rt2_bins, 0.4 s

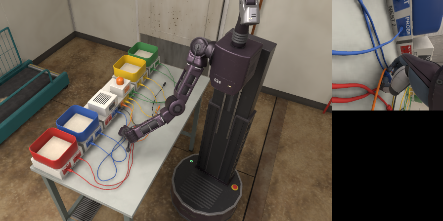R 378 -393 3, -57 -7 -82, 13 -99 0, 7, tips 15 25 90, 15 53 91, 5 36 62, -8 34 56, -18 33 50. Base. Camera 1134 376 1262, -59 -40 -70, -59 80 4

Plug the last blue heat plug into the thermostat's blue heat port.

0 128 128 127 128 128 128 241 128 127 128 129 126 128 128 128 128 128 128 128 128 128 128 128 128 128
